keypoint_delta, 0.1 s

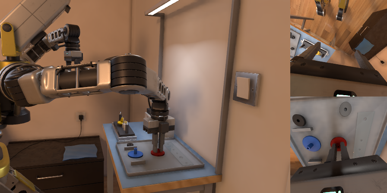R 60 343 766, 0 100 0, 90 0 44, 14. L -340 104 1020, 0 100 0, -60 0 80, 110. Base. Camera 1168, 1 18 98, 100 -3 0

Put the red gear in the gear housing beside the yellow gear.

R500487500512500506488500494 B500500500
